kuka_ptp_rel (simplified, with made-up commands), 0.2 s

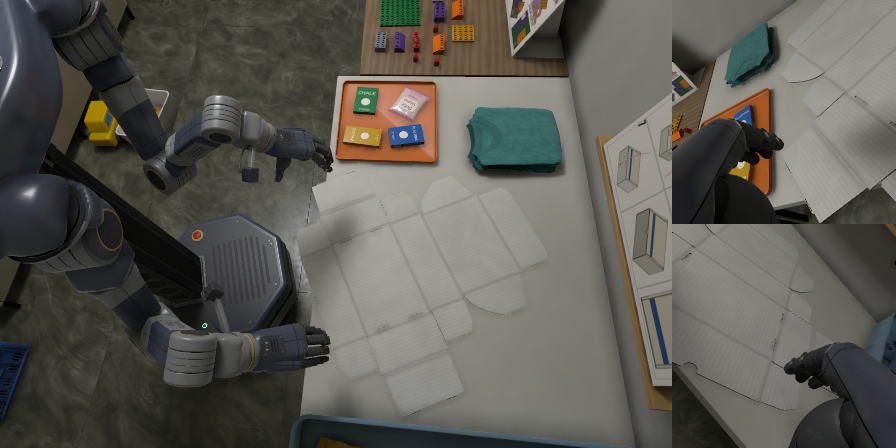R joints 95 23 -45 122 44 -103 -24, 336 -405 127, 0 0 -100, 100 0 0, 96, tips 15 -12 123, 21 106 124, 4 106 125, -13 107 122, -28 104 102. L joints -73 36 35 105 -42 -98 18, 426 -45 144, 0 0 -100, -100 0 0, 96, tips 15 12 123, 21 -106 124, 4 -106 125, -13 -107 122, -28 -104 102. Torso joints 528. Base. Camera 463 -514 901, 1 40 -92, 97 -21 -8

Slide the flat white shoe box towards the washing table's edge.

R: PTP_REL {A1 -0.03, A2 -0.07, A3 -0.06, A4 0.29, A5 -0.09, A6 -0.11, A7 0.15}
L: PTP_REL {A1 0.02, A2 -0.12, A3 0.09, A4 0.28, A5 0.13, A6 -0.05, A7 -0.13}
SET_base({forward 10.0, left -46.2, turn_left -1.56})
